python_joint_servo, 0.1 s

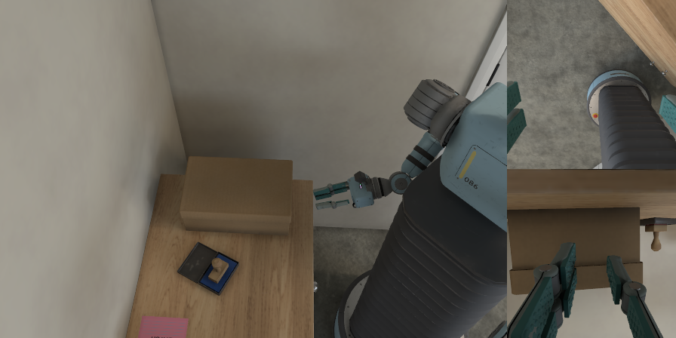R joints -52 3 106 73 40 130, 176 -361 73, 76 -59 -29, 62 78 4, 30. L joints 70 0 46 0 -115 0, 552 212 273, 0 0 -100, 0 -100 0, 120. Torso joints 485. Camera 810 97 1307, -37 -45 -82, -75 66 -2
right.servo_j([-0.913, 0.053, 1.849, 1.269, 0.691, 2.275])
right.gripper.move(0.030)
left.servo_j([1.215, 0.000, 0.796, 0.000, -2.012, 0.001])
left.gripper.move(0.120)
torso.move(0.485)

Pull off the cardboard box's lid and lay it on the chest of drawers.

right.servo_j([-0.818, 0.069, 1.785, 1.335, 0.766, 2.214])
left.servo_j([1.219, -0.002, 0.784, -0.001, -2.005, 0.002])
